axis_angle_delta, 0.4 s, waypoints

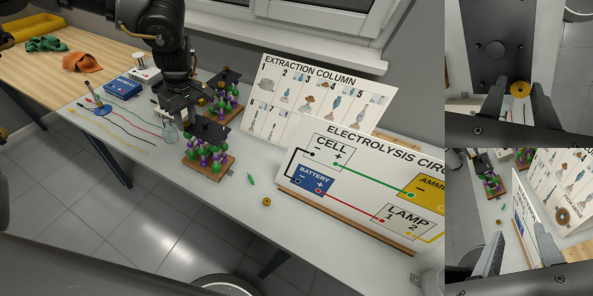R 417 -327 369, 39 66 -64, 86 -50 0, 41. L 523 215 189, 0 0 -100, -86 51 0, 33. Base. Head 13 50. Camera 125 17 593, 62 14 -77, 22 -98 0

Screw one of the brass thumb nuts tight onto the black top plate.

right position: 0.0 0.0 0.0
left position: 0.0 -0.1 0.0; rotation: 0.00 0.00 1.00 52.0
base: 0.0 0.0 0.0
